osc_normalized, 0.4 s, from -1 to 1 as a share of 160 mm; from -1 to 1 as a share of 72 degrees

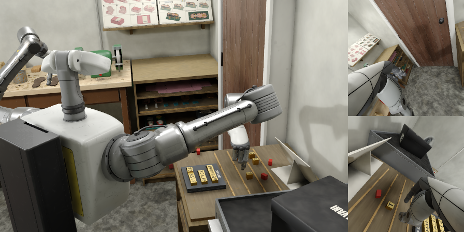R 583 -248 80, 0 2 -100, -76 -65 -1, 16, tips 15 29 134, 16 73 136, 7 48 79, -11 44 71. L 381 558 338, 0 0 -100, -100 0 0, 104, tips 9 10 133, 25 -112 135, 6 -113 135, -11 -113 131. Camera -527 -882 823, 70 60 -39, 64 -77 -5

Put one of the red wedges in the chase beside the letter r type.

[0.207, -0.377, -0.063, 0.000, 0.004, 0.401, 0.71, 0.000, 0.000, 0.000, 0.000, 0.000, 0.000, 0.000, -0.007, 0.004, 0.000, 0.000, 0.000, 0.000, 0.000, 0.000, 0.000, 0.000, 0.000, -1.00, 0.000, 0.000, 0.000, 0.000, 0.000, 0.000, 0.000, 0.000, 0.000, 0.000, 0.000, 0.000]
